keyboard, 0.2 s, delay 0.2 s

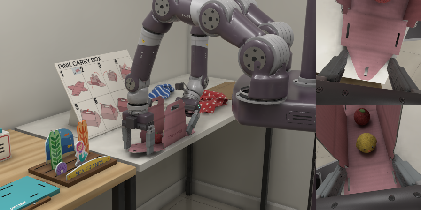R 75 541 1596, -40 68 -62, -84 0 55, 92. L -62 537 1382, 1 100 1, 84 0 -54, 80. Base. Camera 561, 0 27 96, 100 0 0

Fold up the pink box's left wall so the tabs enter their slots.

R> x1 L> d8 r16 w13 i4 l3 x7
